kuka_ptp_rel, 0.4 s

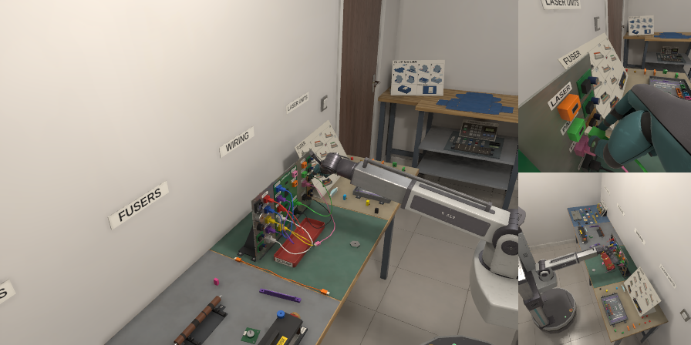R joints 11 100 187 -41 -66 109, 810 -266 1072, 63 -13 -76, -20 -98 0, 0, tips 20 34 122, 16 60 122, 7 33 70, -8 28 64, -17 31 56. Torso joints 601. Base. Camera 397 1299 1964, 35 -81 -47, -93 -37 -6

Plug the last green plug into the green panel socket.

PTP_REL {A1 0.40, A2 -0.40, A3 -4.2, A4 0.03, A5 3.11, A6 -3.06}
GRIP(0.1)
